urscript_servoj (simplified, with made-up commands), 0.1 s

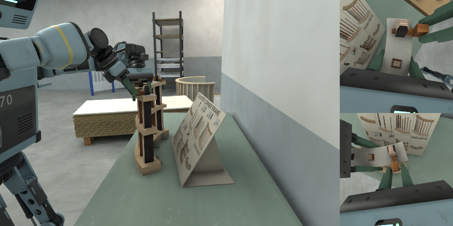R joints 110 21 -86 87 -101 69 38, 574 -10 332, 48 31 -82, 53 -85 -1, 23. L joints 103 28 -83 76 -78 66 -20, 590 65 296, 22 -52 -82, -92 -39 0, 56. Torso joints 508. Base. Camera 778 -782 471, -9 96 -27, 100 9 -2
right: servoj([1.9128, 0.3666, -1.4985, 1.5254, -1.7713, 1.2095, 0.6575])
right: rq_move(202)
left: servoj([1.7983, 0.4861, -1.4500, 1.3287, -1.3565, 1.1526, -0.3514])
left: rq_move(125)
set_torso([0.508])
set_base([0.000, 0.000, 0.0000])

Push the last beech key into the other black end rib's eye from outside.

right: servoj([1.9097, 0.3870, -1.5006, 1.5631, -1.7799, 1.2096, 0.6766])
left: rq_move(148)
